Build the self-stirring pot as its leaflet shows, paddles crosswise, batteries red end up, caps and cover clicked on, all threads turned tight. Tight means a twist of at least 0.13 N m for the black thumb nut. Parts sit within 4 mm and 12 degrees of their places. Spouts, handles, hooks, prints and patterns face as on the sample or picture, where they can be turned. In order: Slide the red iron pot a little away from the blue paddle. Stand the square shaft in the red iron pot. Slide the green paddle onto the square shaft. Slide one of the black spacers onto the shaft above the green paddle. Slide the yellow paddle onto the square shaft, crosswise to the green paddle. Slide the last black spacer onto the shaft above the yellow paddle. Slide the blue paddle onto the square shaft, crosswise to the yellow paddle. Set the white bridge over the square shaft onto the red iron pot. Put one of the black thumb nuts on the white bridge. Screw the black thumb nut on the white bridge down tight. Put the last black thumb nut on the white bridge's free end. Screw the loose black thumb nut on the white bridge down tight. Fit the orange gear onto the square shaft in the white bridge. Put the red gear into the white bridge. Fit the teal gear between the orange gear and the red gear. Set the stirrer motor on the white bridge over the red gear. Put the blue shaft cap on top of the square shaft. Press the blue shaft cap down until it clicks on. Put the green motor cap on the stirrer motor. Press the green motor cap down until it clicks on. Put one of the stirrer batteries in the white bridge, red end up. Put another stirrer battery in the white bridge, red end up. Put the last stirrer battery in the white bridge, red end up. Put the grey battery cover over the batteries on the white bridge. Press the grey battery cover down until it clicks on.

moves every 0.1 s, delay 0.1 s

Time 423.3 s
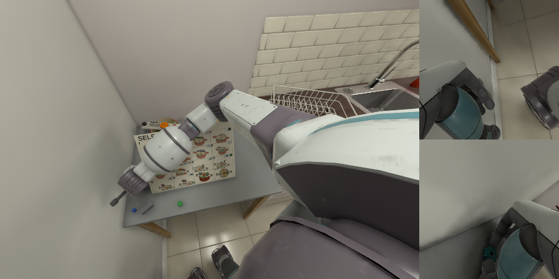C551 R411684327504600508434497575013t524535633i526581635m509554593e514585362 L449744204527589464553455428030t521467653i530417654m506417655e478627110 E464551

Rt499501500i500495500
Rt500498500i500499500
Rt500502498i500498498m500500498
R500501500t501505497i501496497m500499496
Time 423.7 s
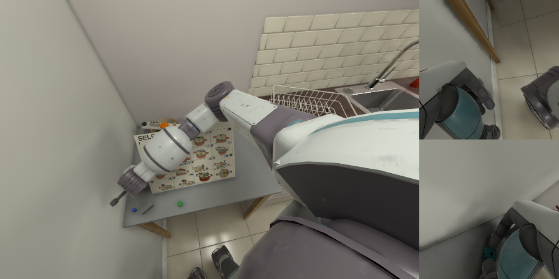C551 R411684327504600508434497575011t524535634i526577635m509554593e514585362 L449744204527589464553455428030t521467653i530417654m506417655e478627110 E464551

hold
R500499500t501506499i501494499m500500496
R500491500m500500496
R500482500m500500496
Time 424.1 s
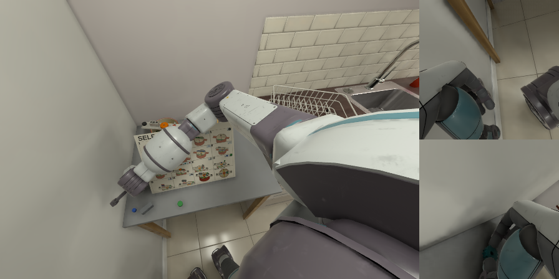C551 R411684327505600508434497575008t524537632i527577634m509554588e514585362 L449744204527589464553455428030t521467653i530417654m506417655e478627110 E464551

R500469500t501507498i501493498m500500496e501482507
R500460500t501508497m500500496e501475509
R499450501e502470510
R500446501i501493497m500500497e503470509
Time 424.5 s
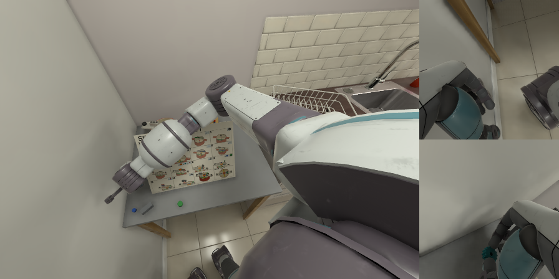C551 R411673327504600508434496575008t524537633i527576635m509554583e515579364 L449744204527589464553455428030t521467653i530417654m506417655e478627110 E464551

R500444500e503468509
R500443500500499499500m500501498e503467509
R500443500500498499500e504466508
R500443500500497499500m500502499e505466508
